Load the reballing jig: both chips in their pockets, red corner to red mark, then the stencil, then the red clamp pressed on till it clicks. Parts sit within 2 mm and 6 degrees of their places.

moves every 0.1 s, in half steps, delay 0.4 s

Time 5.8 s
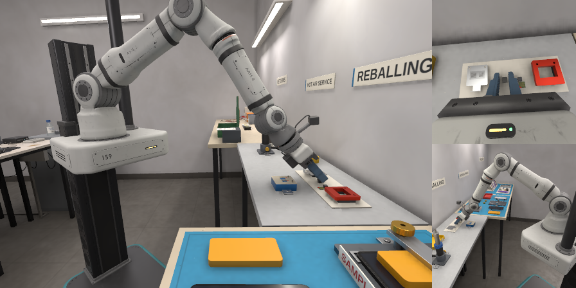C512 R576562393566575497496500400019e485442409

hold
R500498500500500500497
hold
hold
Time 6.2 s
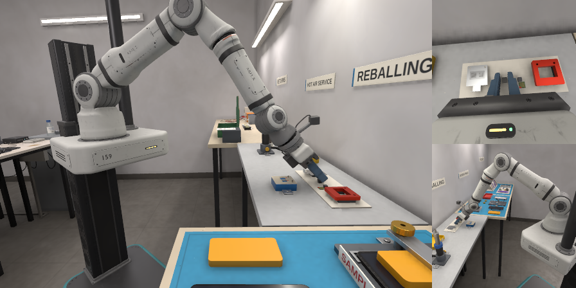C512 R576562393565576497496500400016e485442409

hold
hold
R498486500
R496470500
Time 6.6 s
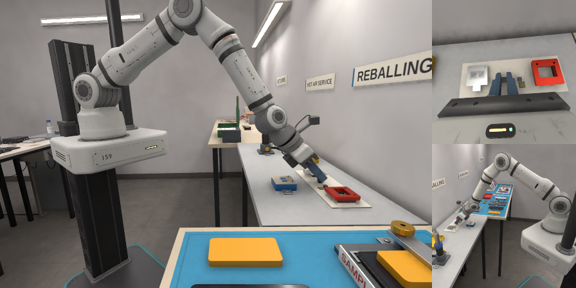C512 R576562393565576497496500400011e485442409

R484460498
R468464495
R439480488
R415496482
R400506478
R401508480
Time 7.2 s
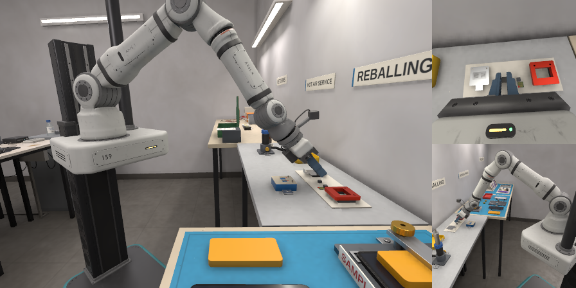C512 R575557393565576497496500400011e482438409

R423506484
R451504489
R476504496
hold
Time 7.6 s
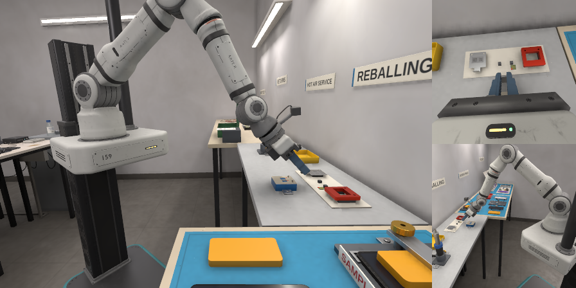C512 R559555390566575497496500400011e476430406

hold
hold
R500506500
R498512500
